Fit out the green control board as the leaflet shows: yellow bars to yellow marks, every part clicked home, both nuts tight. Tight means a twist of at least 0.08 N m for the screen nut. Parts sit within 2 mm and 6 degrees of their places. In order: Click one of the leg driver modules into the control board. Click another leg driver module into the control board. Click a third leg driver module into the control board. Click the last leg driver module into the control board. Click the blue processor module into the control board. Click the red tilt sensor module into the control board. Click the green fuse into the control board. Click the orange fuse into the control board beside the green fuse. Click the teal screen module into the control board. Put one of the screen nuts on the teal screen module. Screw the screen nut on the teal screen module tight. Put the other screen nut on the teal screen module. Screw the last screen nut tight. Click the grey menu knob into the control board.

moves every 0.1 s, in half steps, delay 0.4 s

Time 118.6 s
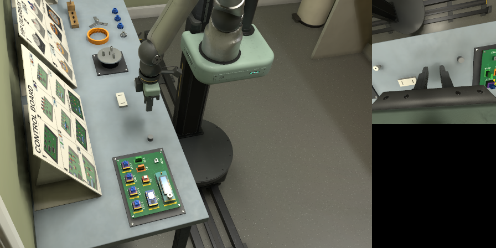C549 R493754487500600499538499408026e537622517

R477506590502424501500
R476514595503426499500
R477524586500440500500
R481536565500464500500
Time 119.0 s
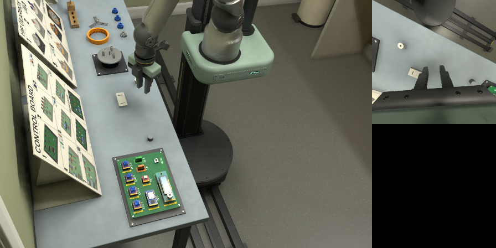C549 R487754509500600499588500453026e531619529

R489540540502482501500
R496534516
R500522504
R499510502500500500500
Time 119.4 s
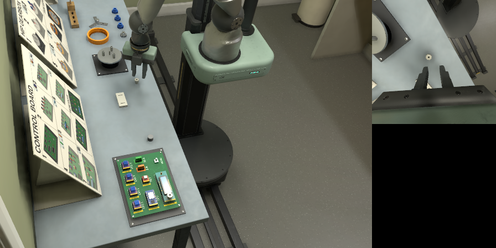C549 R483759525500600500599500487026e522620537

hold
hold
hold
R497508501500496500500
